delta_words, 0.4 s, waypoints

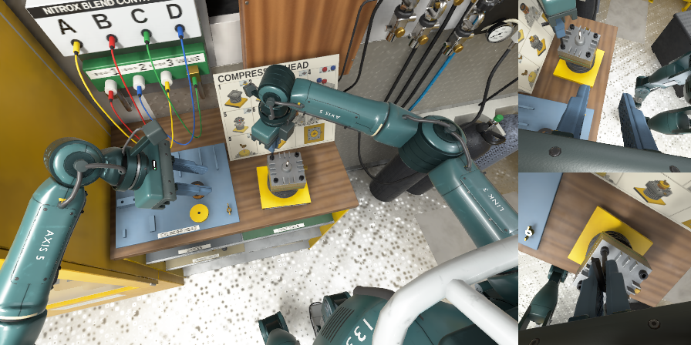R 36 606 360, 1 100 -2, 60 1 80, 5. L -108 479 208, 69 71 17, 24 1 -97, 34. Base. Camera 807, 0 91 42, 100 0 0

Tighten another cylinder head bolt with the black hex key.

R right 1 away 1 cw 50 close 5 L right 0 B500500500
